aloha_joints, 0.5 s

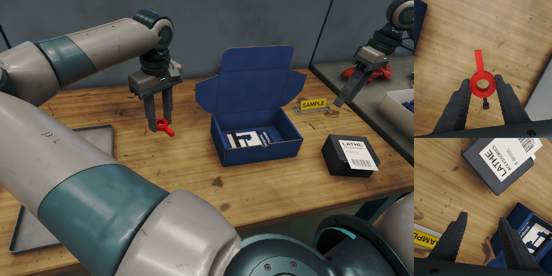R joints 78 48 -61 105 94 -101 30, 588 -248 171, 0 20 -98, -44 88 18, 52. L joints 96 51 -93 103 93 -91 85, 604 307 133, 1 1 -100, -54 84 0, 40. Torso joints 624. Base. Camera 33 315 612, 70 -18 -69, -20 -98 5
[1.678, 0.885, -1.628, 1.797, 1.629, -1.580, 1.482, 0.31, 1.357, 0.836, -1.071, 1.839, 1.633, -1.767, 0.532, 0.41, 0.624, 0.000, 0.000, 0.000]

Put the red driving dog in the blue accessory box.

[1.672, 0.567, -1.617, 1.825, 1.647, -1.556, 1.544, 0.23, 1.359, 0.836, -1.070, 1.839, 1.635, -1.768, 0.533, 0.41, 0.622, 0.000, 0.000, 0.000]
